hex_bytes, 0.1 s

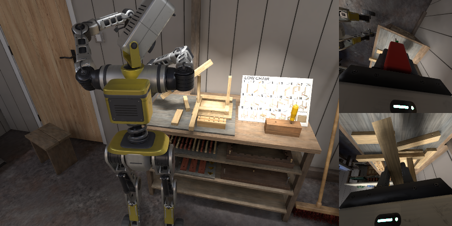R -10 663 1366, 59 80 -10, 6 8 99, 29. L -240 395 1375, 2 100 -1, 10 0 99, 42. Base. Camera 1620, -2 53 85, 100 4 0

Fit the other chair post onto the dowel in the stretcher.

74F8557ED8668189E8D2E800800800800800800B61800800800
